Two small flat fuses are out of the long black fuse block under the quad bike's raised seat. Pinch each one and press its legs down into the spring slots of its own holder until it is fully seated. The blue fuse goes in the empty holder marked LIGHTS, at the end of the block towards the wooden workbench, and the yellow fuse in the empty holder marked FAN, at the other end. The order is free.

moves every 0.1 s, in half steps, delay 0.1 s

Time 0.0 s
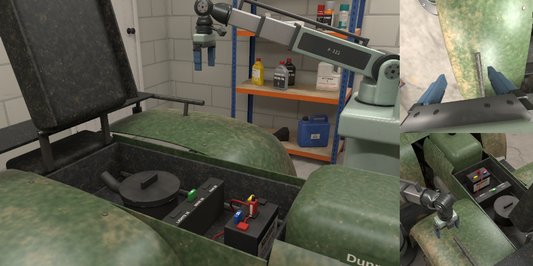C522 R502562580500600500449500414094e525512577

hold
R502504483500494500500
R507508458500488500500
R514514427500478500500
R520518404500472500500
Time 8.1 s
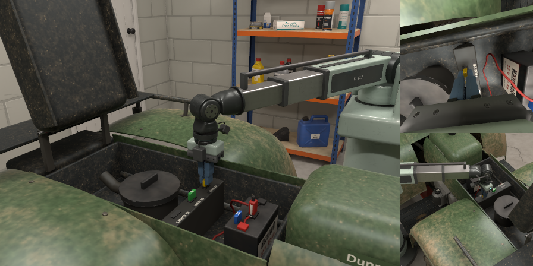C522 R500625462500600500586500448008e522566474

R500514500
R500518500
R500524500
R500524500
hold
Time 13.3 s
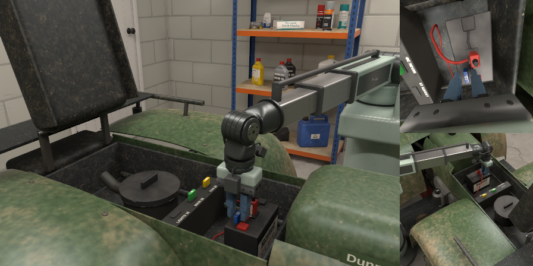C522 R519622417500600500586500449024e537564434

hold
R500500500500500500476
hold
hold
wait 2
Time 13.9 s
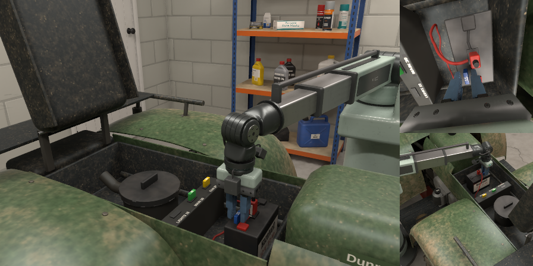C522 R519623417500600500586500449018e537565434

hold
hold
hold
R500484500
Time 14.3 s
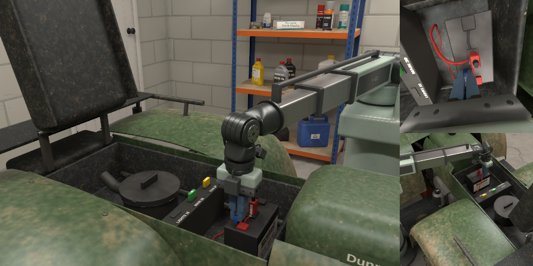C522 R519623417500600500586500449008e537565434

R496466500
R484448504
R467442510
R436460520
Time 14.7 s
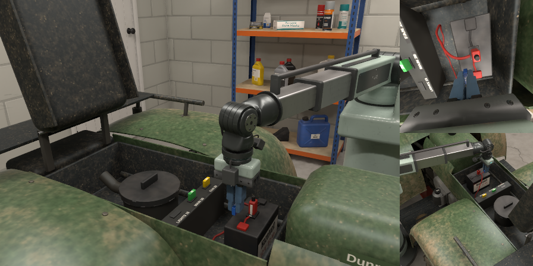C522 R517615417500600500586500449009e536559434

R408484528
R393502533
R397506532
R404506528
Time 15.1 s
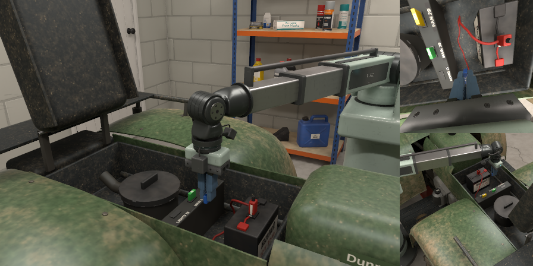C522 R498612423500600500586500449009e520555438

R412510526
R436520520
R452532516
R475534509
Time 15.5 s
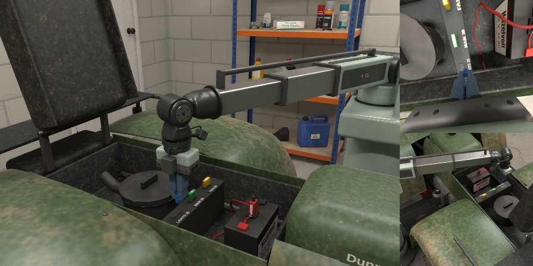C522 R482615428500600500586500449008e504557441

R490528503
R498516501
hold
hold
